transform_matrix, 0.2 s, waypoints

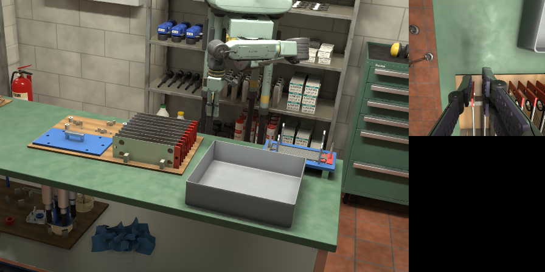R 652 -223 162, 0 1 -100, 93 -37 0, 15. Base. Camera 2413 -536 870, -90 14 -42, 13 99 7
matrix: 0.373 0.928 -0.001 0.652 0.928 -0.373 0.007 -0.223 0.006 -0.003 -1.000 0.162; gripper: 0.015
base: 0.000 0.000 0.000

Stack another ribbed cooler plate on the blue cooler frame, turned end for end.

matrix: 0.365 0.931 0.003 0.623 0.931 -0.365 -0.003 -0.289 -0.002 0.004 -1.000 0.154
